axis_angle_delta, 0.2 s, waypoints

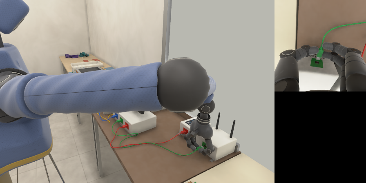R 802 -460 41, 3 5 -100, -12 99 4, 8, tips 0 -15 158, 15 15 160, -15 16 160. Base. Camera 159 -929 658, 48 80 -37, 86 -52 0

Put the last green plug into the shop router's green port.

position: 0.2 0.0 0.0; rotation: -0.98 -0.20 0.01 0.3; gripper: 0.0; thumb: 0.0 0.5 -0.3; index: 0.0 -0.5 -0.3; middle: 0.0 -0.6 -0.3
base: 0.0 0.0 0.0
